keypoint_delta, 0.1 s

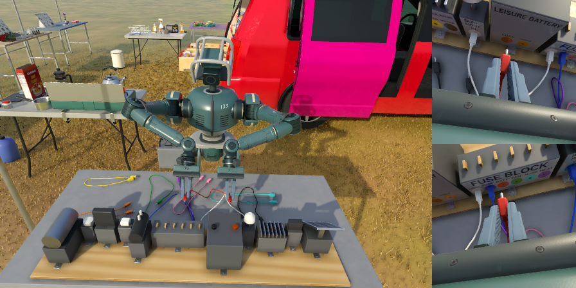R -110 749 816, -2 75 -66, -100 0 3, 12. L 76 752 813, -1 75 -66, -100 0 1, 12. Base. Camera 894, 1 52 85, 100 -2 0

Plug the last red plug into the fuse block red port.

R498540483489500499513500498 L500539483510500500487500500 B500500500
